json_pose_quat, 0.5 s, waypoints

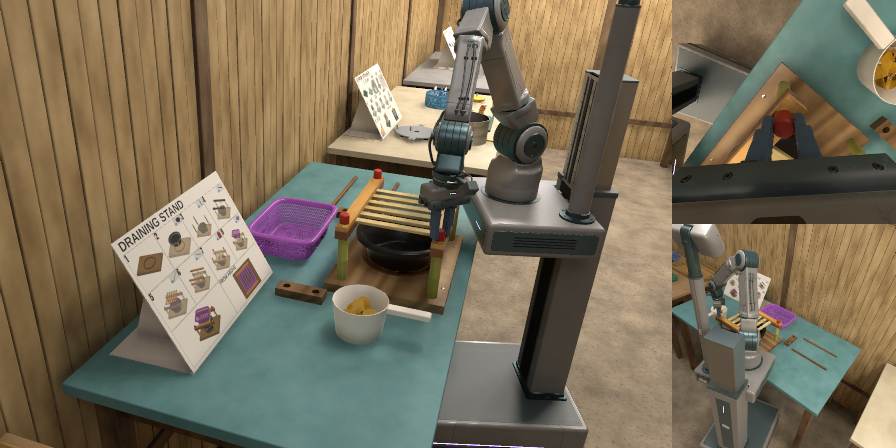R 314 346 196, 1 0 -100, 88 48 0, 22. Base. Camera 552 1534 771, 0 -90 -43, -100 -2 4
{"arm": {"position": [0.314, 0.346, 0.196], "rotation": [0.003, 0.511, 0.860, 0.000], "gripper": 0.022}, "base": [0.000, 0.000, 0.000]}

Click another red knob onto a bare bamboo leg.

{"arm": {"position": [0.314, 0.346, 0.194], "rotation": [0.002, 0.514, 0.858, -0.001], "gripper": 0.013}}
